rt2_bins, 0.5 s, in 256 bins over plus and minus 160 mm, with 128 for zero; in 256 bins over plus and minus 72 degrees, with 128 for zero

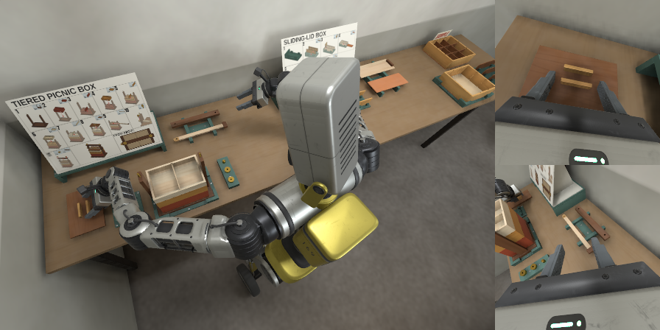R 538 -91 216, 47 67 -57, 82 -57 0, 52. L 532 616 38, 14 77 -62, 98 -18 0, 80. Base. Camera -46 320 958, 37 -32 -87, -56 -83 6

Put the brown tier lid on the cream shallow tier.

0 128 128 128 128 128 128 135 128 130 123 128 128 128 69 128 128 128
